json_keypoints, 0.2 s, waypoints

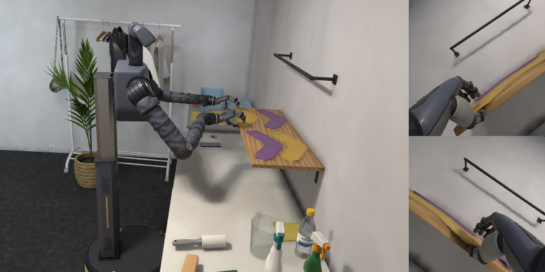R 626 -35 440, 81 3 -58, 58 2 81, 32, tips 16 26 124, 21 72 125, 4 75 125, -13 71 121, -27 73 109. L 674 264 438, 76 -29 -58, -54 21 -81, 33, tips 16 -26 123, 21 -72 125, 4 -76 125, -13 -71 122, -27 -73 109. Base. Camera 77 -1829 1042, 18 92 -35, 98 -17 6
{"right": {"points": [528.6, -38.7, 509.3, 611.0, -35.9, 418.3, 641.4, -34.8, 460.9], "thumb": [15.7, 26.2, 123.9], "index": [21.0, 72.0, 125.1], "middle": [3.8, 75.1, 125.1], "ring": [-12.7, 71.3, 121.4], "little": [-27.3, 73.2, 109.2]}, "left": {"points": [583.1, 298.8, 507.7, 659.9, 269.4, 416.4, 688.4, 258.3, 459.2], "thumb": [15.7, -26.1, 123.3], "index": [21.1, -71.6, 125.2], "middle": [4.3, -75.7, 125.2], "ring": [-12.6, -71.3, 121.9], "little": [-27.2, -73.2, 109.0]}, "base": [0.0, 0.0, 0.000]}

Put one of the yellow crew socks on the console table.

{"right": {"points": [528.1, -38.9, 510.6, 612.3, -36.0, 422.1, 639.2, -35.0, 459.7], "thumb": [15.6, 29.4, 122.9], "index": [21.0, 69.0, 125.1], "middle": [3.8, 72.1, 125.0], "ring": [-12.7, 68.1, 121.5], "little": [-27.3, 70.3, 109.2]}, "left": {"points": [582.7, 298.9, 508.7, 661.1, 268.8, 419.9, 686.4, 259.0, 457.7], "thumb": [15.7, -30.5, 122.8], "index": [21.1, -68.1, 124.7], "middle": [4.3, -73.2, 125.2], "ring": [-12.6, -69.3, 121.9], "little": [-27.2, -70.5, 109.0]}, "base": [0.2, 0.0, 0.000]}
